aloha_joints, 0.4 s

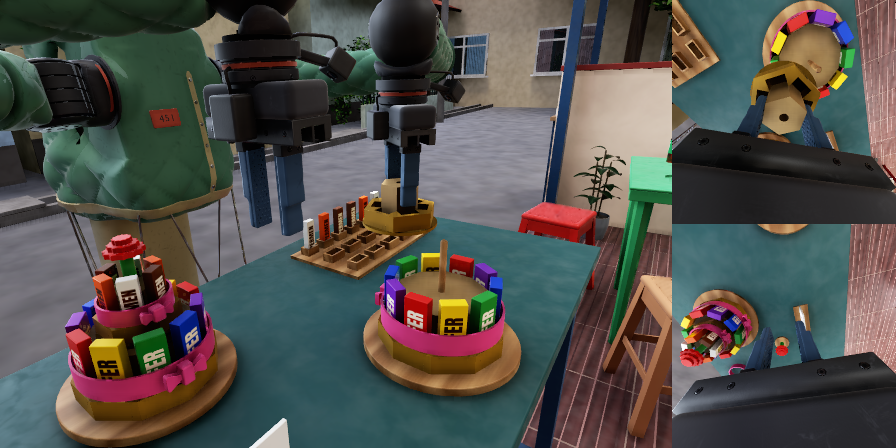R joints 103 56 -96 100 -83 93 -43, 792 -352 267, 1 1 -100, 100 -5 1, 32. L joints 93 16 -86 88 -87 94 -59, 799 -108 232, -1 0 -100, 75 -66 -1, 47. Torso joints 626. Base. Camera 1057 -616 391, -56 76 -34, 81 58 -4
[1.627, 0.281, -1.508, 1.534, -1.520, 1.648, -1.038, 0.43, 1.801, 0.978, -1.672, 1.752, -1.440, 1.621, -0.745, 0.29, 0.626, 0.000, 0.000, 0.000]

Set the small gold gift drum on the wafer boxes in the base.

[1.646, 0.246, -1.507, 1.390, -1.527, 1.659, -1.049, 0.41, 1.801, 0.978, -1.672, 1.753, -1.440, 1.621, -0.745, 0.29, 0.625, 0.000, 0.000, 0.000]
